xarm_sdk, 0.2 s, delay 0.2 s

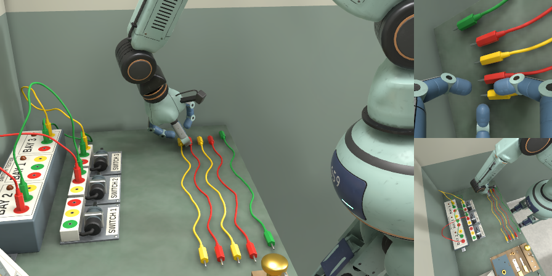R 354 -268 17, -40 -35 -85, 63 57 -53, 32, tips 0 -24 132, 21 12 133, -21 12 133. Base. Camera 455 749 483, -14 -90 -42, -99 15 0
arm.set_servo_cartesian([353.9, -267.6, 17.3, -147.8, -0.3, 131.7])
arm.set_gripper_position(191)
arm.move_thumb(0.0, -24.0, 132.4)
arm.move_index(20.5, 11.7, 132.7)
arm.move_middle(-21.0, 12.1, 132.8)
base.move(0.0, 0.0, 0.0)

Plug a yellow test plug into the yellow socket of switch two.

arm.set_servo_cartesian([359.2, -267.2, 9.8, -148.0, -0.2, 137.9])
arm.set_gripper_position(190)
arm.move_thumb(0.0, -24.2, 132.5)
arm.move_index(20.3, 12.4, 132.7)
arm.move_middle(-21.1, 12.3, 132.8)
base.move(-0.1, -0.1, 0.0)
